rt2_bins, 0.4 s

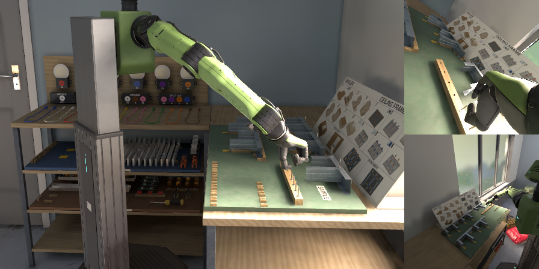R 264 -721 77, 12 -7 -99, 99 0 12, 5, tips 17 33 106, 18 62 107, 7 43 74, -10 40 66. Base. Camera -728 -1667 579, 54 80 -28, 83 -56 0

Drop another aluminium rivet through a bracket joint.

0 128 128 106 128 128 93 241 128 128 128 128 128 128 128 128 128 128 128 128 128 128 128
